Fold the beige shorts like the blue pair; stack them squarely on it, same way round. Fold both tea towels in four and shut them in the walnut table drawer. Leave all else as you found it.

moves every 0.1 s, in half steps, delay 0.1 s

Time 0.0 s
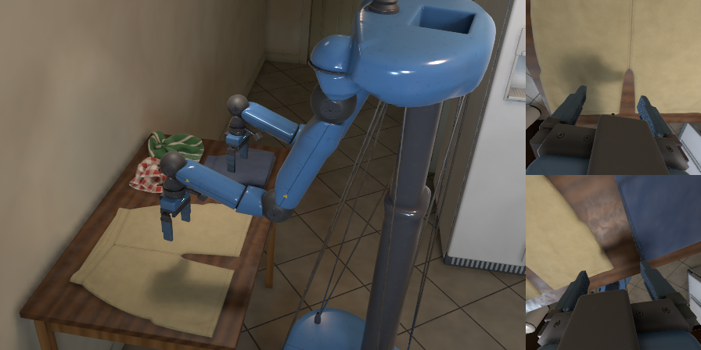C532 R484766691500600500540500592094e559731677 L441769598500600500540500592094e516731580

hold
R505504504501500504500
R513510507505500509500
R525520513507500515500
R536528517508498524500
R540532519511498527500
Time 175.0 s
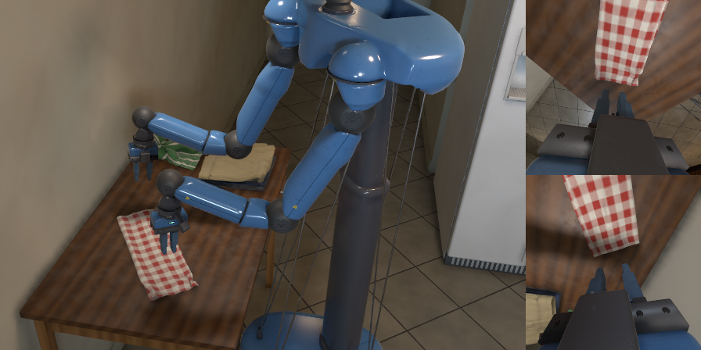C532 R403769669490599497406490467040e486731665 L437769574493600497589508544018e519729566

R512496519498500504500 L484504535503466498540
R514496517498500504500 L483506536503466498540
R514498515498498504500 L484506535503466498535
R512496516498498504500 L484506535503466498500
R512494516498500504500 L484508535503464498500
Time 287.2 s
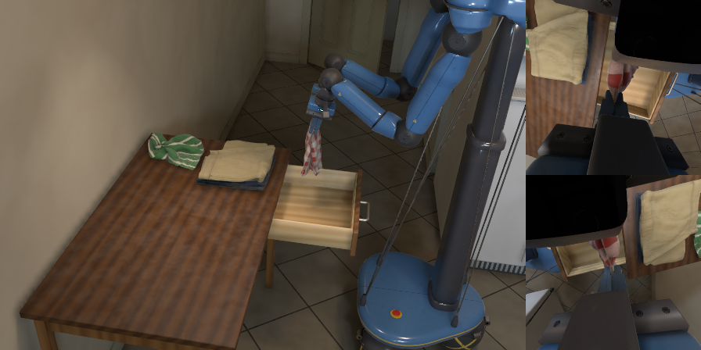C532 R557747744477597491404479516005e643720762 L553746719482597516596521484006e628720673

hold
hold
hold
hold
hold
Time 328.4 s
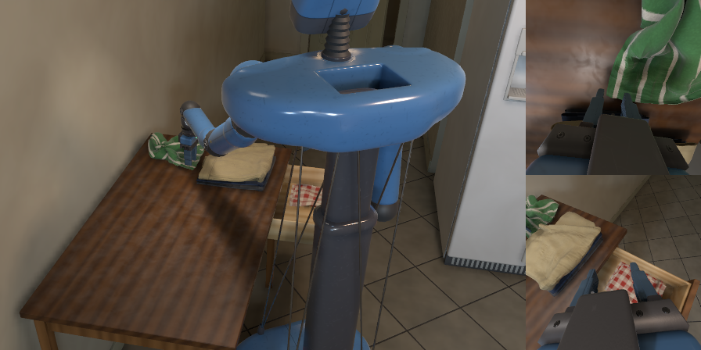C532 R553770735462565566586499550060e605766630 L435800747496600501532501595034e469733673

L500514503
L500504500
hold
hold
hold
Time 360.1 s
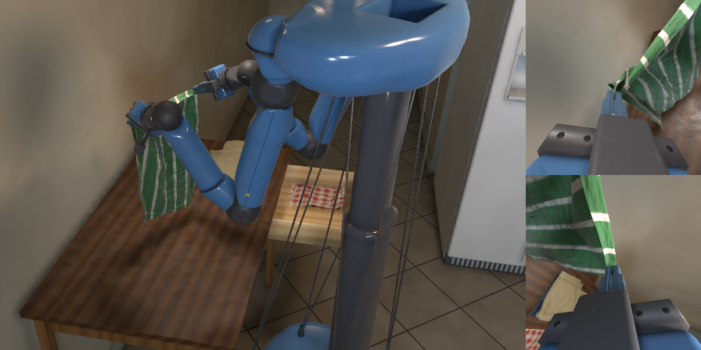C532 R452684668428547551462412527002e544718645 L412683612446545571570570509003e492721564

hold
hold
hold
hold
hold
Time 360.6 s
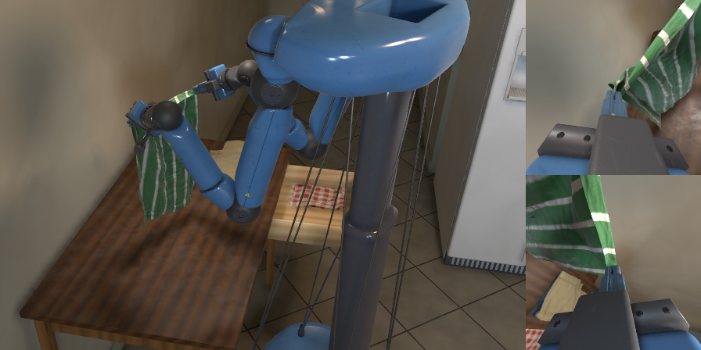C532 R452684668428547551462412527002e544718645 L412683612446545571570570509003e492721564

hold
hold
hold
hold
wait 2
L498502497501496494500
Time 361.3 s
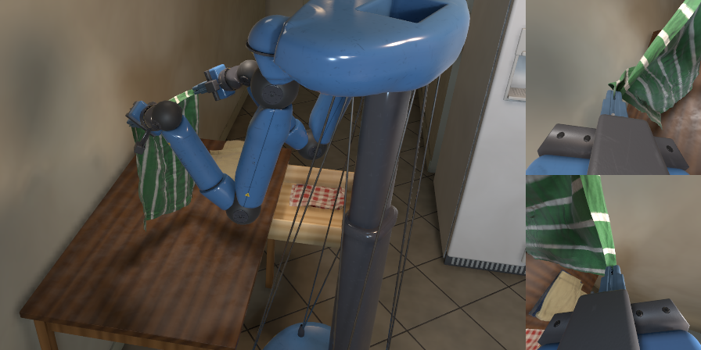C532 R452684668428547551462412527002e544718645 L412683612446545571570570509003e492721564

R501502502 L498502497506494488500
L498504497510494480500
R501502502500502497500 L499504496513492475500
R501504502499502496500 L499504496515490473500
L499504496514492472500
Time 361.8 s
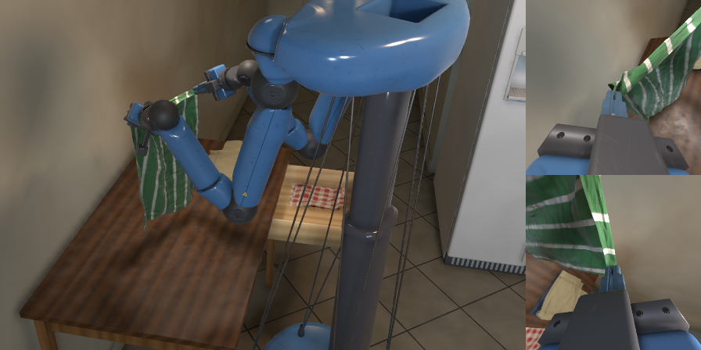C532 R452684668429548551461412527002e544718645 L412684612450547573580556519003e490720564

R503502500499502498500 L499504496515492471500
R503502500498502497500 L499504498515492471500
L499502498515490471500
R501504502499500498500 L499502496514490472500
R501504502499500498500 L500504497515492473500
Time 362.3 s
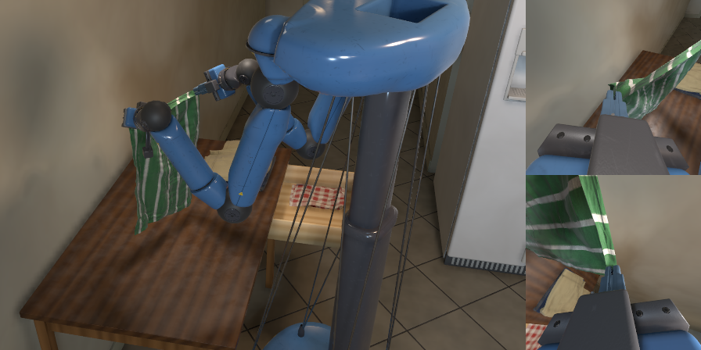C532 R453684668430550551459413529002e543718645 L412685611457549576590529532003e486719563

R503502500 L502502499516492472500
R502500499500500497500 L502500499516492472500
R502502499499500496500 L499500498515492473500
L499502498514492472500
R502502499 L502502499514490472500
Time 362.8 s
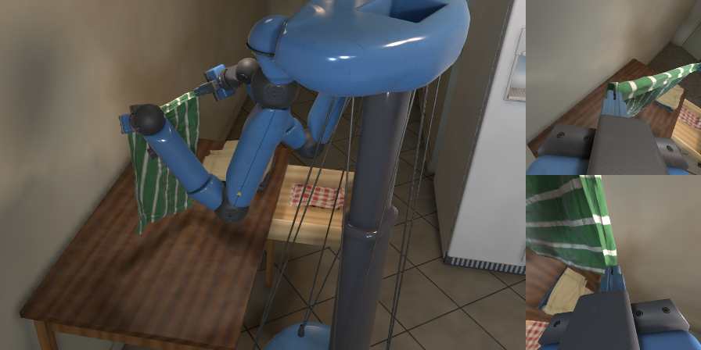C532 R453685667431552550457415530002e542717645 L413685611465548580591499541003e484719562

L502502499511488471500
R503500500 L502502499508488471500
R503500500 L502502499506488472500
L502502499505488471500
R502502499 L502500499505486471500
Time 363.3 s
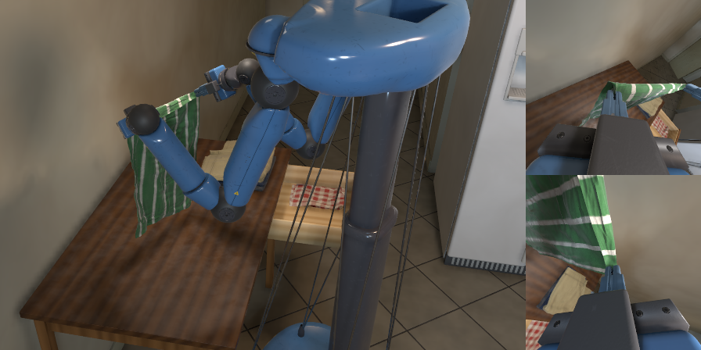C532 R453686667431552550457415530002e543718645 L413686610469551580582471550003e482718562

L500500500506486472500
R503502500501502502500 L500502500506486472500
L502502499507486469500
R503502500501500502500 L503500498507488469500
L500500497505488474500
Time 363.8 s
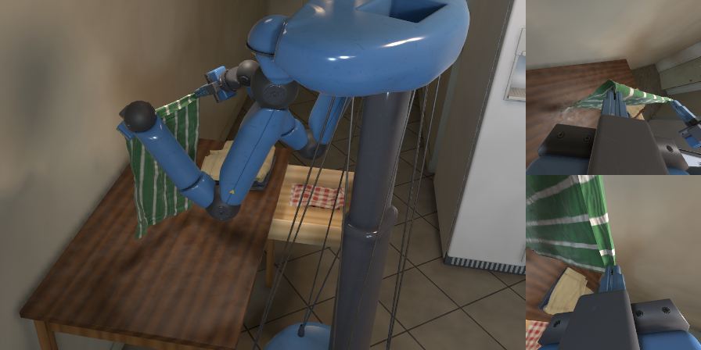C532 R454686667431552551458414530002e544718645 L413687610474555580563447557003e479717562

L499500498503492485500
R500500500 L500500500
hold
hold
hold
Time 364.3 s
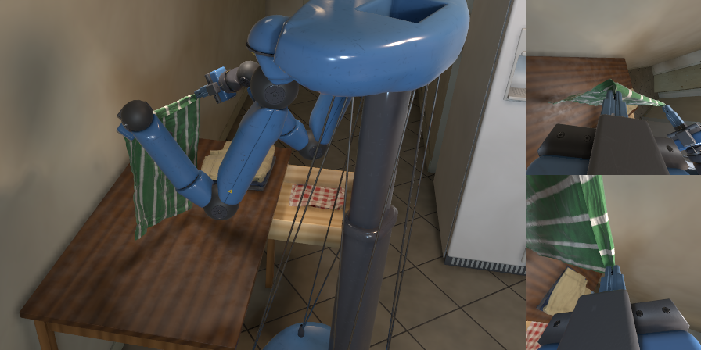C532 R454687667431551551458414530002e545718645 L413687610476556580555440558003e477717562

hold
hold
L500500497503494488500
R503500500 L502502499505488474500
R503502500501500502500 L500502500505486471500
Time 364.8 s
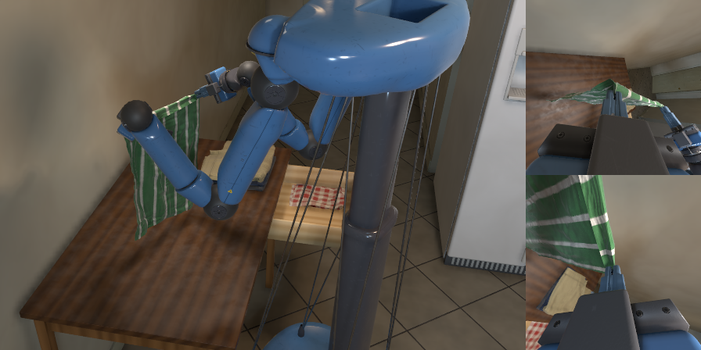C532 R454687667431551551458414530002e545718645 L413687610477556580549436559003e477716562

L502500499506486472500
R503502500 L502500499508486471500
R503502500 L500500497507486469500
R503502500 L500502497505486471500
R503502500501500502500 L502502499505486471500
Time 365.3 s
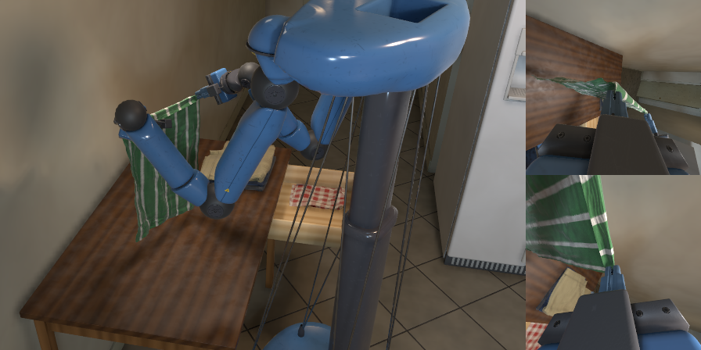C532 R454687667430551551459414529002e546719645 L413688610483557580521422560003e474715562

R503502500 L502500499508486471500
R503504500 L500500497509486473500
R503504500500502500500 L502500499512488473500
L502500499518488474500
R503502500 L500500497519488475500
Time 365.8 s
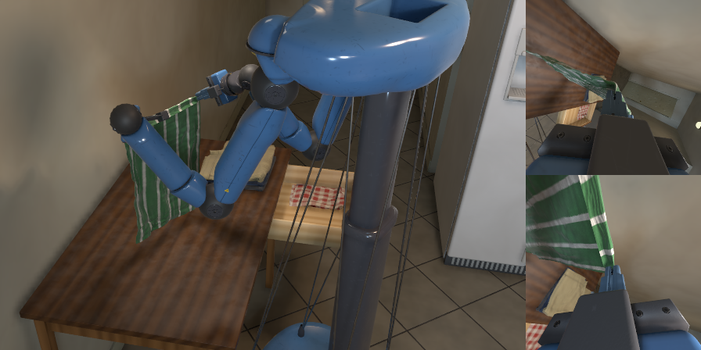C532 R454688667430550551459413529002e547719645 L414688610489555583494416554003e474715561

R503504500499500498500 L500502497519488475500
R503504500 L502502499518488474500
R503502500 L502502499516488475500
R503504500 L500502497517488476500
R503504500 L500504497519488475500
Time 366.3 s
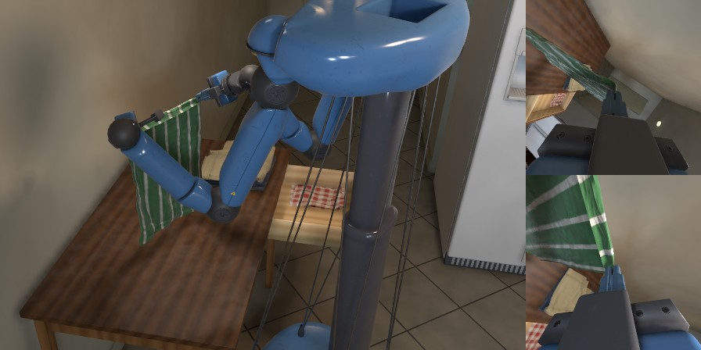C532 R455689667430551550459414530002e548719645 L414689610491542591466413536003e478717560

R503504500500502497500 L500504497519488475500
R503504500 L500504497519486475500
R502504499 L500504497519488475500
R503504500499500498500 L502506496519488475500
R503504500 L502506496518488474500
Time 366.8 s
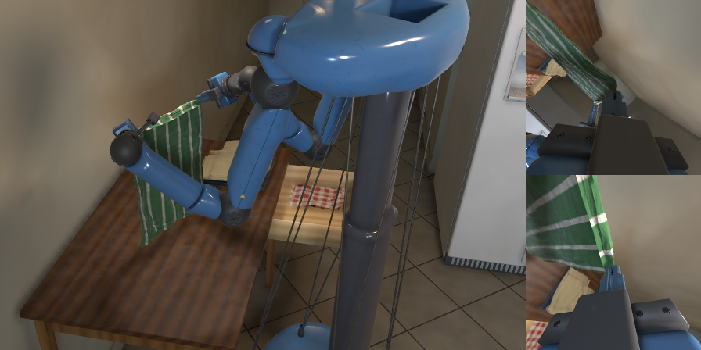C532 R455691666431552550458415530002e548719645 L414690610490527596442420517003e485719559

R503504500 L500506497517488476500
L500504497514490482500
R503502500 L500504497509494485500
L500502497507496492500
hold
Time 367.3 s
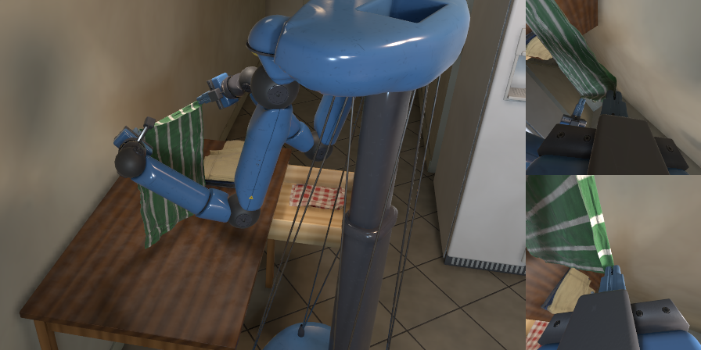C532 R455692666431553550457415530002e549720645 L415692609486518597427431502003e491721559

hold
L500498500
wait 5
R512504493499500498500 L511504491498498501500
R523512484498500497500 L523510484
R530518479496500495500 L530516479
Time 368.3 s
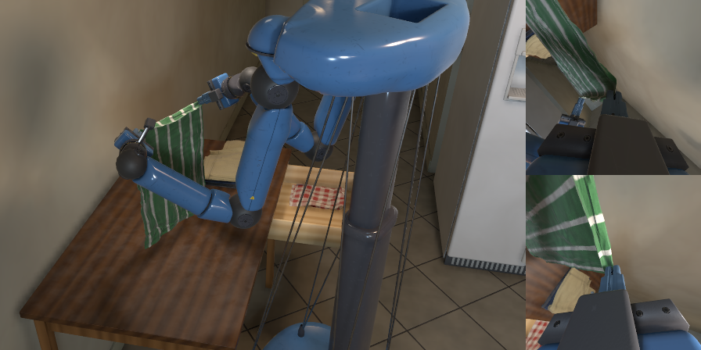C532 R456692665431553550457415531002e550720645 L415692609485517597427432501003e493721559

R528524481495500494500 L528524481498500501500
R514532492495500494500 L514530492497500502500
R495536504496500495500 L497534502497498502500
R483538514496500495500 L481538512498498504500
R474540518496500495500 L474540518496500505500
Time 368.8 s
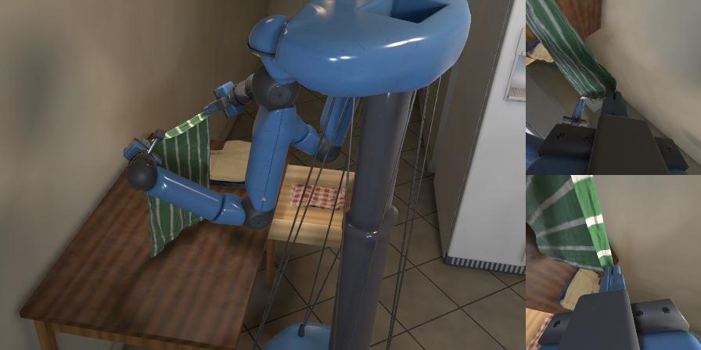C532 R461700662434558547453419534002e556721646 L420699606484519597428431502003e501722560

R472538519 L472538519495502504500
R474534518498500497500 L472534516495500504500
R476530518499500496500 L474532515496500505500
R475528520 L475530517496502505500
R473530521499500498500 L472530519494502505500
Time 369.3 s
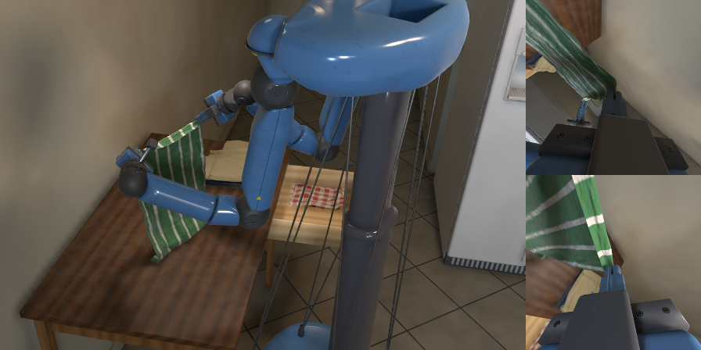C532 R453710667436562546449422536002e555721647 L413710611485521597431428505003e498722560

R470530521498500497500 L469530519494500505500
R469530522498500497500 L469530519495502504500
R469528522498500497500 L469530519495502504500
R469528522 L469528519495500504500
R472528522498500497500 L470528521494500505500
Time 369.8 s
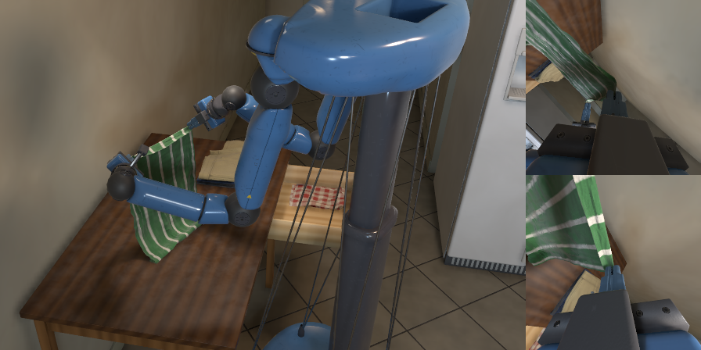C532 R445718673438565544447424538002e551720649 L404718617486525596435425510003e491721561

R472528522 L472528519494502505500
R470528521500502497500 L472528519495502504500
R470528521500502497500 L469530519495500506500
R470528521499500498500 L469530519493500508500
R472530519 L471530518494500505500
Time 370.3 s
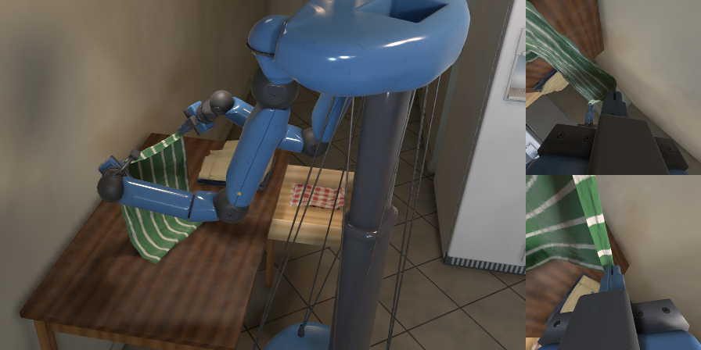C532 R437727679440567544446426539002e546719650 L396727623487528595438423515003e483719563

R473530521 L472530516494500505500
R472528522 L474530518492500506500
R472528522 L472530519492500506500
R470530521 L471530518492498506500
R470530521 L471530518493498508500
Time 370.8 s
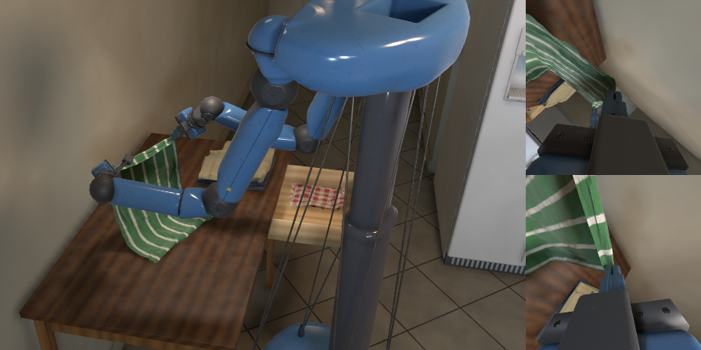C532 R429735685440567543445426539002e541717652 L388735629486533593443420520003e476716565

R470528521 L471530518493500508500
R473530521 L471530518492500506500
R473530521 L472530519492500506500
R470528521 L472530519492500506500
R470528521 L471528518492498506500
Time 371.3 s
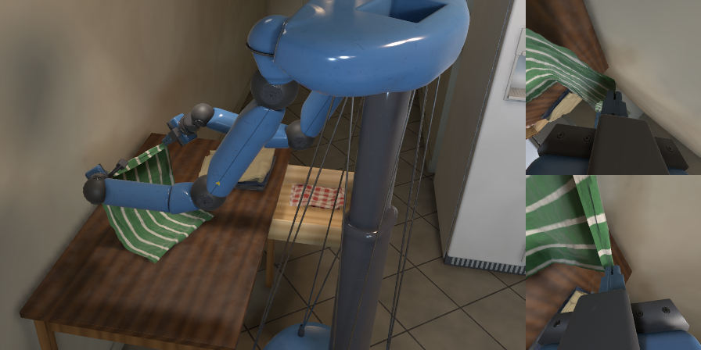C532 R421744690440567543445426539002e535714654 L380744634484538591448418525003e468712568

R473530521 L471530518492498506500
R473530521 L471530518492500506500
R472528519 L472528516493500508500
R478522517 L478522514495500506500
R485516514 L485516509495500504500
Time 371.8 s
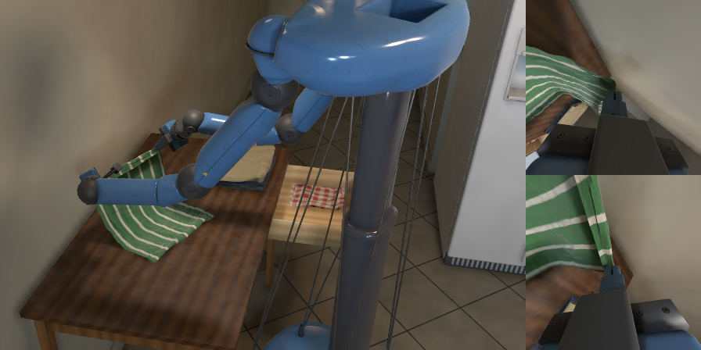C532 R413753696440567543445426539002e527710657 L372753640482543588453417530003e459706572

R492508506 L492508503
hold
hold
hold
L499498498
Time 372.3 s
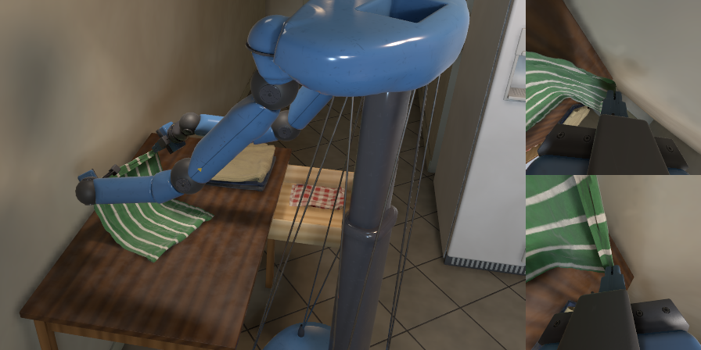C532 R411755698440567543446426539002e524708658 L370755641481544588454417532003e455704573

hold
hold
R501498502
hold
hold
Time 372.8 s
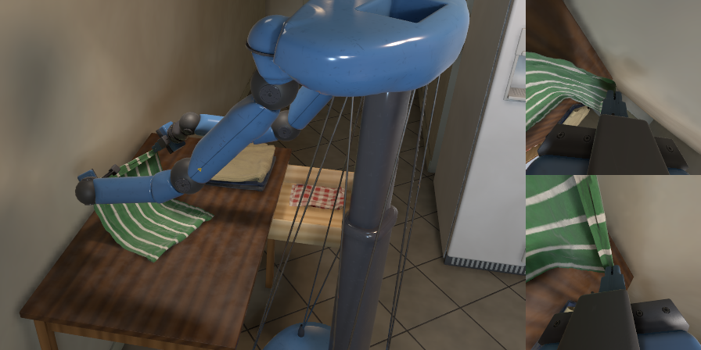C532 R410755698440567543446426539002e524708658 L370755641481544588454417532003e455704573

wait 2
R509502495499500498500 L507502492497504502500
R517506489498500497500 L517506486495510506500
R526508482498500494500 L527510479493514508500
R534512479497500492500 L532512475492518509500
R537514476495500491500 L536514475490522510500
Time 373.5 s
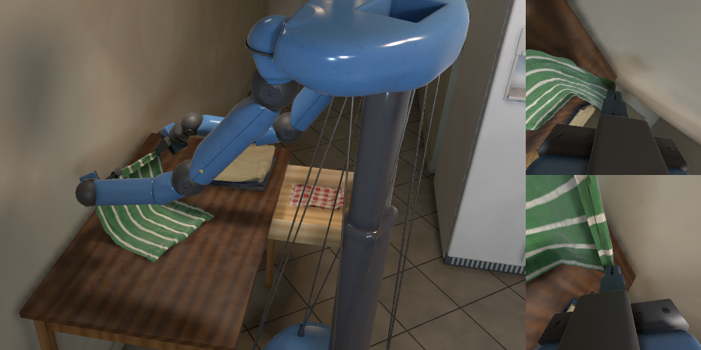C532 R414756695441569542444428540002e527710657 L373756639485546587460416537003e457705572

R536514477494500492500 L535514473490522510500
R532516480495500494500 L533516474490522510500
R532518480495498496500 L531518478490522510500
R531518481495498496500 L531520478491522512500
R530522479495498496500 L531520478493522511500
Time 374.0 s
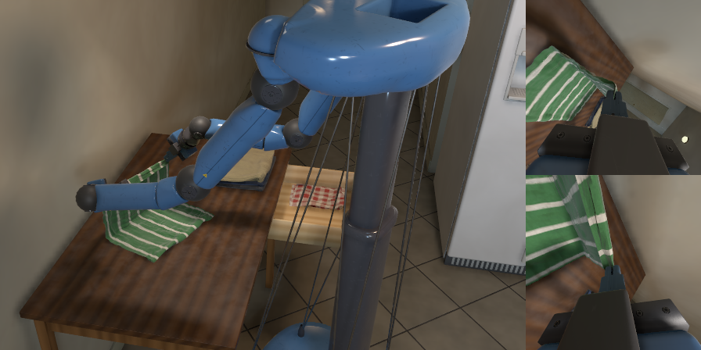C532 R423761689445574538439433543002e535714655 L382761632498553585477417551003e459707570

R530522479494496499500 L531522478493522511500
R530522479494496499500 L530522479491522512500
R529524482494498499500 L530524479491522512500
R528524484494498499500 L528524481493522511500
R526524482494496499500 L528524481493522511500
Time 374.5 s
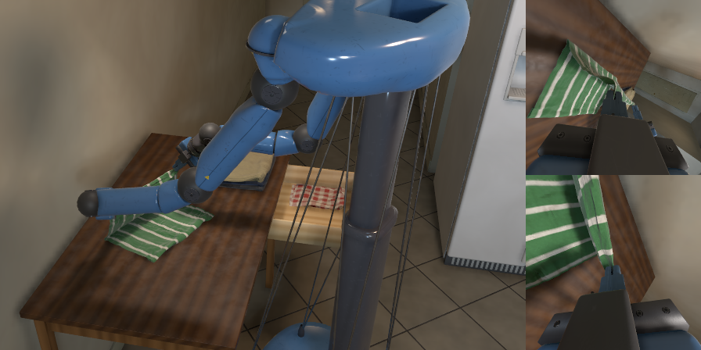C532 R431767683445577532437436545002e543718653 L390767626509559580498420559003e460708568

R528524481494496499500 L526524482491522512500
R526524482496496501500 L526524482493522511500
R526524482497496502500 L525524483493522511500
R525524483498496504500 L525522483495524509500
R523524484499498506500 L525524483496524511500
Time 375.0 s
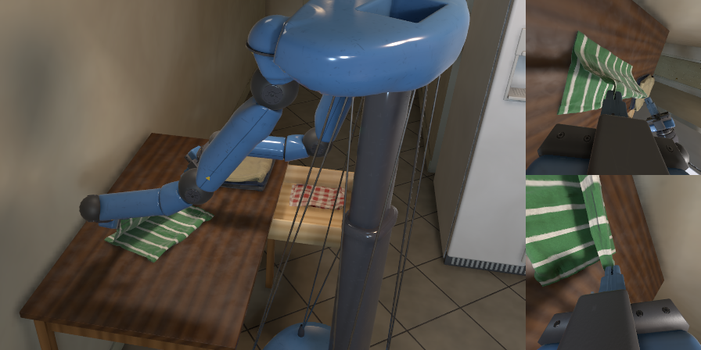C532 R438774678443578527436438545002e551720652 L398774621519565573519424562003e461708568

R523524484499498506500 L525524483496522511500
R525524483498496504500 L525526483495522509500
R525526483498496504500 L523526484493524511500
R523526484499496506500 L522524486494524512500
R522526486499496506500 L523526484496522511500
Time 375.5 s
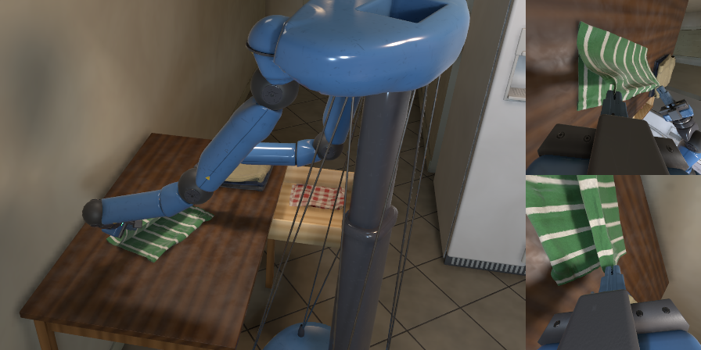C532 R445781673439575524438435544002e559722651 L404781616528571565540430559003e461708568

R522526486498496504500 L522524486495522509500
R517520486498498504500 L516520488495518506500
R513514490 L511514491496512505500
R506508495498498501500 L506508495498506504500
hold
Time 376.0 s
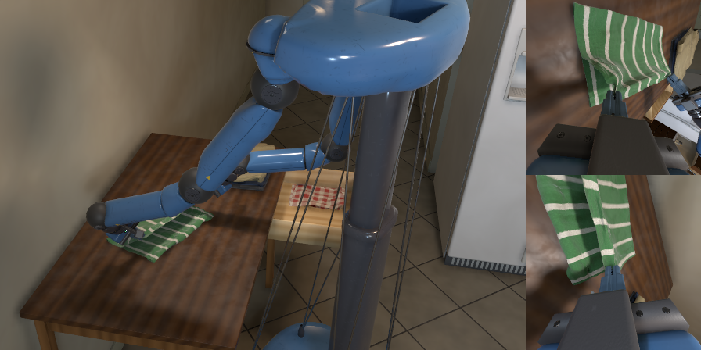C532 R450787670435573522439433543002e565722650 L409787613533576556556436553003e461708569

R501500502500500500500
hold
R500498500
hold
R500500500
R504504499 L506504498
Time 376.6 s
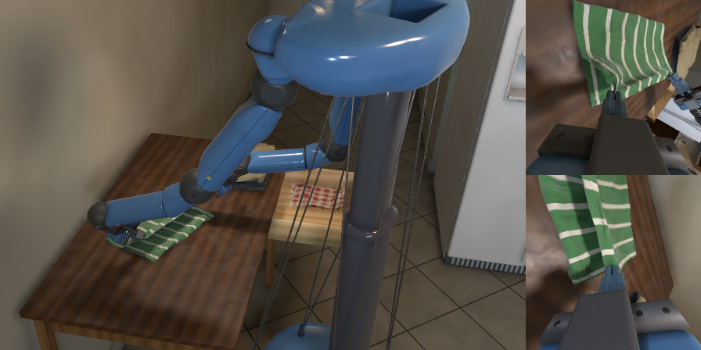C532 R450787670435573521439433543002e565722650 L410788613533576556557437553003e462708569

R509508495501500502500 L512508496500502500500
R514514492504500505500 L517514492
R517520492504500505500 L520520490500502500500
R517524492504500505500 L521524491
R514524492502500506500 L519524492500502500500
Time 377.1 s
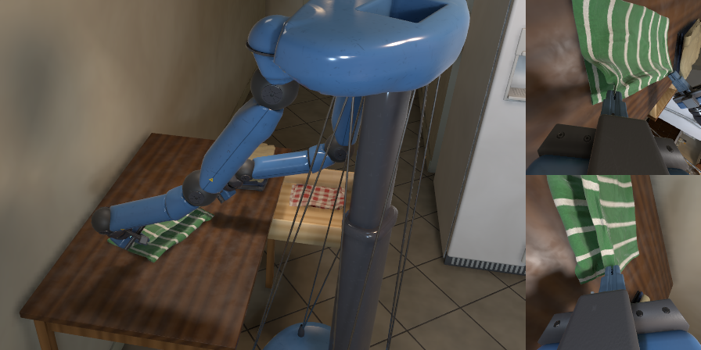C532 R453791668433571523441431541002e567722649 L413791611534576556557436552003e463710568

R512524493502500506500 L517524492
R512526493502500503500 L517524492
R512526493502500503500 L514526492
R511526494502502503500 L513526490
R506522495502500503500 L509522493
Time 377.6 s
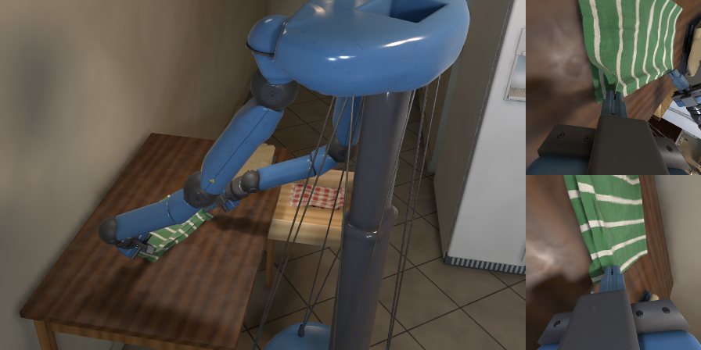C532 R457799666430567525445427540002e569723649 L418799609535576556557436551003e464710567

R504514495 L506516495
R503508498
hold
hold
L502500499
hold
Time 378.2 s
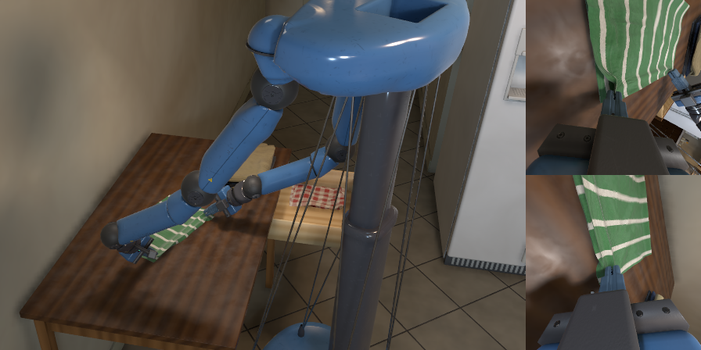C532 R457802665429566525445426539002e568722649 L419801608534576555557436551003e463709567

hold
R500500500500500500514 L500500500500500500514
hold
hold
hold
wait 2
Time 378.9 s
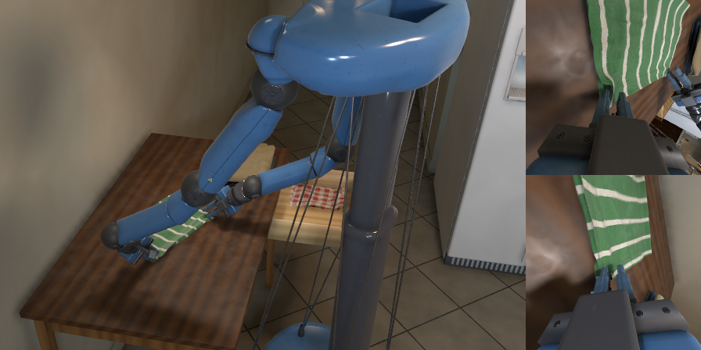C532 R457802665429566525445426539016e568722649 L419802608534576555557436551017e463709567

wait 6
R506494498 L498494497
R513486497 L495486491
R521480494 L492480486
R525476490 L489476483
R527476486 L487474480
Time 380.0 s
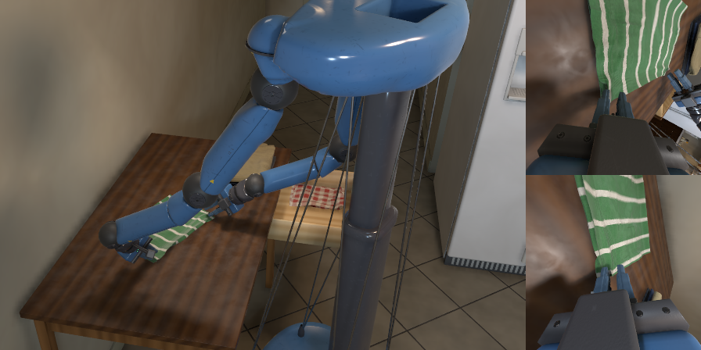C532 R460799665429566525445426539016e572723649 L418799606534576555557436551017e464710566

R523476484500502500500 L487474480
R513474490498502494500 L489474486495496504500
R506472498494502489500 L492472493489492509500
R502470499492502486500 L496470495487492510500
R503468500492502486500 L496466495489492509500
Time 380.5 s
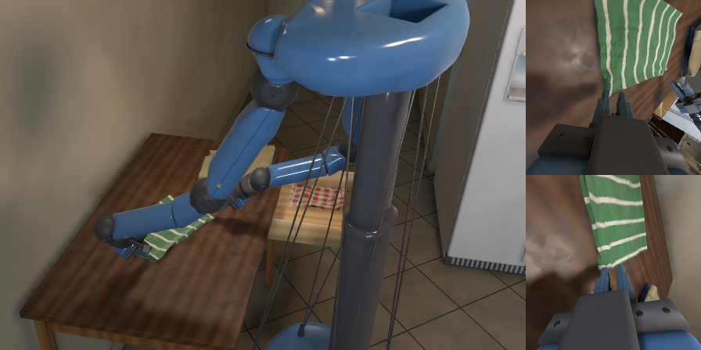C532 R465792662432569525443429541016e579722649 L415792602530579553558440556017e470714564

R503462500493502485500 L496462498489490509500
R503462498493502485500 L496462498489490509500
R500468497494500489500 L498468497491492507500
R500476500495500491500 L499476498494494505500
R500486500 L500488500
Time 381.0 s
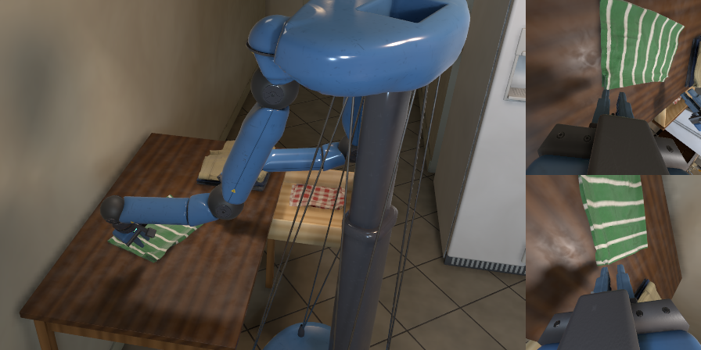C532 R466782661442579520435440547016e578722649 L414782600519587546557452567017e481718564

R500496500
hold
hold
L500498500
hold
hold
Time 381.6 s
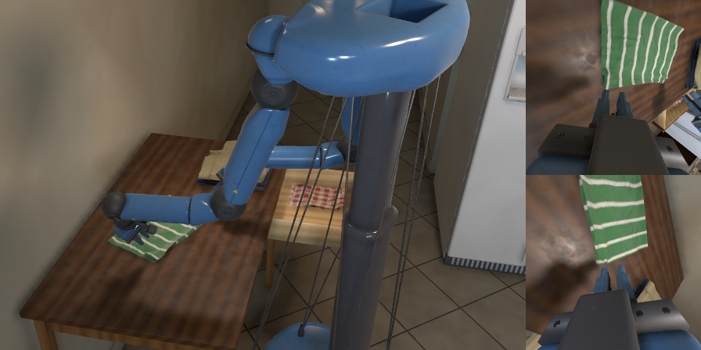C532 R466781661444581519433442547016e578722649 L414780600517587546557453568017e482718564

R503500500 L500500500
hold
R500500500
hold
hold
R486496501500494497540 L507498509496500501540
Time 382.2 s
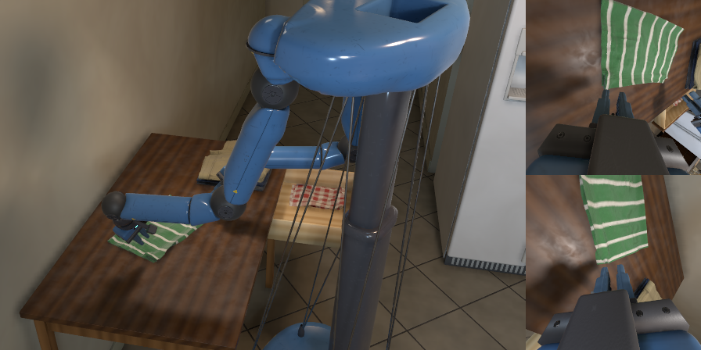C532 R466781661444581519433442547016e578722649 L414780600517587546557453568017e482718564

R467494503501486494540 L516494521491498505540
R450492504503480490540 L525492532489496509540
R437488504503474488540 L530492542487496510540
R431486506503472488540 L533490545486496508540
R431488506503470488540 L533488543486496508540
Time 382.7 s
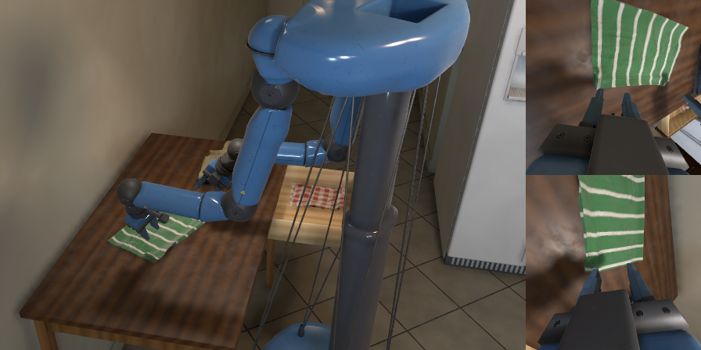C532 R453779662448585511422447533056e566722649 L420778608510592537557464573042e490720566

R431488506505470486531 L533488543485496509540
R431486506505472486500 L534488544485496509530
R432486507502472486500 L534488544487498510500
R434486506502472486500 L533490543487498510500
R432486504505472486500 L532488544485496509500
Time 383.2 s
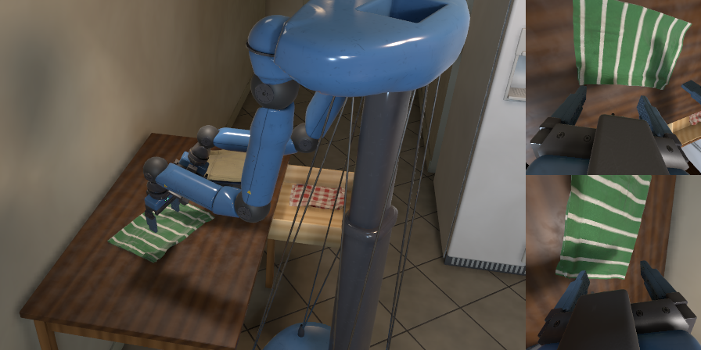C532 R434776664458591500410458508094e540717653 L429775620500597524558480579094e498722567

R431488506505470486500 L533488545485496509500
R432486507503470488500 L534488544486496508500
R435486508503472488500 L532488541486496508500
R448490505503478490500 L526490533491498507500
R464492503502486493500 L520492525494498505500
